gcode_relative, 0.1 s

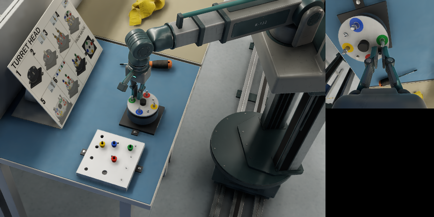R 610 183 889, 0 0 -100, 82 -57 0, 8. Camera 724 1187 2065, -13 -62 -78, -99 12 7

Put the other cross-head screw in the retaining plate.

G91 G1 X0.4 Y-1.8 Z0.0 A0.0 B0.0 C-12.0 S6.7
